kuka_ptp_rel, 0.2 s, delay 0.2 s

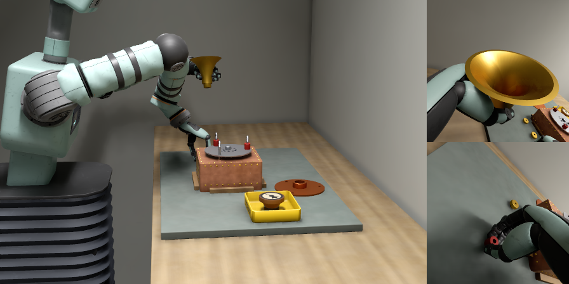R joints 123 16 -106 100 -133 93 -74, 456 68 873, 0 0 -100, 94 -34 0, 7, tips 13 28 104, 20 49 105, 5 47 105. L joints 17 75 13 106 140 -56 50, 498 304 1078, 0 -95 -31, -100 0 0, 28, tips 12 -19 104, 20 -58 105, 5 -60 105. Torso joints 187. Base. Camera 349 -1661 1363, 8 97 -25, 100 -9 -1

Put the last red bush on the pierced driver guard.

R: PTP_REL {A1 0.98, A2 1.29, A3 1.45, A4 0.82, A5 0.27, A6 1.53, A7 -1.57}
R: GRIP(0.0)
L: PTP_REL {A1 0.03, A2 0.38, A3 0.42, A4 0.14, A5 0.22, A6 -0.01, A7 0.31}
L: GRIP(12.9)
SET_torso({t1 -2.6})
